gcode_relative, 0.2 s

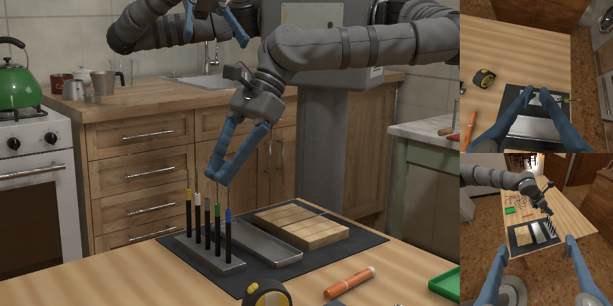R 422 -89 379, 51 61 -61, 82 -56 13, 124. L 720 113 169, 54 -22 -81, -38 -93 0, 13. Camera 1451 603 459, -81 -52 -27, -54 84 0

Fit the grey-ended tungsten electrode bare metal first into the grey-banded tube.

T2 G91 G1 X0.4 Y-0.5 Z-15.1
